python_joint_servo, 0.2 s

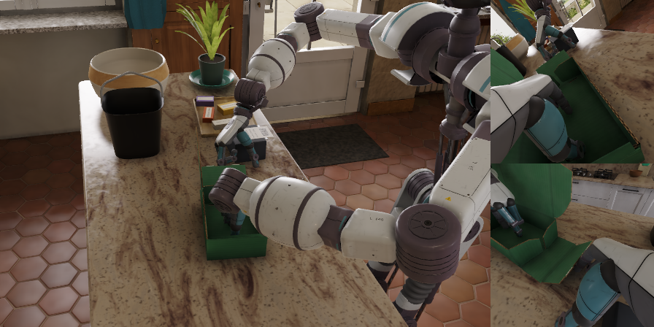R joints 66 76 -82 118 72 -36 47, 532 -260 28, -18 44 -88, 98 15 -12, 65, tips 21 -1 153, 21 115 155, 9 54 93. L joints 78 36 -86 90 106 -59 -57, 635 23 23, 1 -1 -100, 18 98 -1, 39, tips 22 -18 153, 21 -98 155, 9 -55 93. Torso joints 568. Base. Camera 947 1042 938, -27 -79 -55, -95 30 3
right.servo_j([1.154, 1.320, -1.435, 2.068, 1.260, -0.623, 0.826])
right.gripper.move(0.065)
right.move_thumb(0.021, -0.001, 0.153)
right.move_index(0.021, 0.115, 0.155)
right.move_middle(0.009, 0.054, 0.093)
left.servo_j([1.367, 0.634, -1.495, 1.564, 1.848, -1.035, -0.999])
left.gripper.move(0.039)
left.move_thumb(0.022, -0.018, 0.153)
left.move_index(0.021, -0.098, 0.155)
left.move_middle(0.009, -0.055, 0.093)
torso.move(0.568)
base.move(0.000, 0.000, 0.000)

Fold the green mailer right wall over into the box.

right.servo_j([1.153, 1.294, -1.434, 2.057, 1.256, -0.589, 0.742])
right.gripper.move(0.062)
right.move_thumb(0.021, 0.001, 0.153)
right.move_index(0.021, 0.114, 0.155)
right.move_middle(0.008, 0.054, 0.093)
left.servo_j([1.361, 0.629, -1.506, 1.555, 1.831, -1.025, -0.995])
left.gripper.move(0.048)
left.move_thumb(0.024, -0.012, 0.154)
left.move_index(0.020, -0.106, 0.155)
torso.move(0.567)
